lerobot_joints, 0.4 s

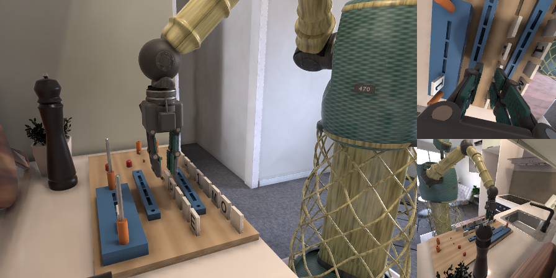R joints 129 -13 -20 92 35 -45 89, 820 -273 129, 2 0 -100, -88 47 -1, 23. Torso joints 729. Base. Camera 1230 186 381, -74 -60 -30, -63 78 0
{"j1.pos": 129.3, "j2.pos": -13.0, "j3.pos": -20.2, "j4.pos": 92.0, "j5.pos": 34.9, "j6.pos": -45.0, "j7.pos": 89.0, "grip.pos": 21, "t1.pos": 729.0, "forward.pos": 0.0, "left.pos": 0.0, "turn_left.pos": 0.0}

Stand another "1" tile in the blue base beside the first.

{"j1.pos": 134.7, "j2.pos": -11.5, "j3.pos": -17.1, "j4.pos": 107.9, "j5.pos": 37.3, "j6.pos": -34.8, "j7.pos": 82.0, "grip.pos": 21, "t1.pos": 728.8, "forward.pos": 0.1, "left.pos": 0.0, "turn_left.pos": 0.0}
